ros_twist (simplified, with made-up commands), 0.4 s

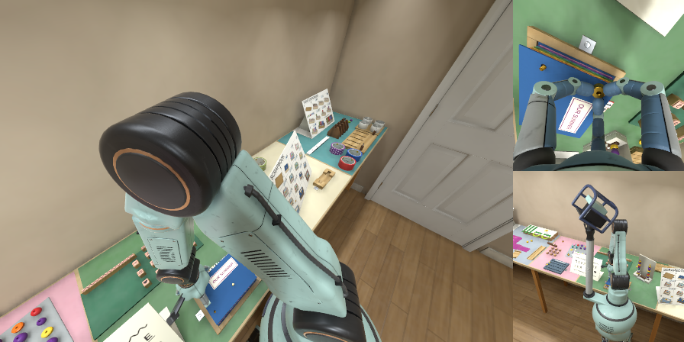R 273 165 54, 1 0 -100, 100 -6 1, 16, tips 0 -16 132, 14 8 132, -14 7 131. Base. Camera 28 149 741, 51 -54 -67, -73 -69 0

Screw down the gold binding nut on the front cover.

twist: {linear: {x: 0.000, y: 0.001, z: 0.001}, angular: {x: 0.00, y: 0.00, z: 2.06}}
gripper: {position: 0.024}
thumb: {thumb_x: 0.000, thumb_y: -0.009, thumb_z: 0.000}
index: {index_x: 0.009, index_y: 0.003, index_z: 0.000}
middle: {middle_x: -0.009, middle_y: 0.004, middle_z: 0.000}
cmd_vel: {linear: {x: 0.000, y: 0.000}, angular: {z: 0.000}}
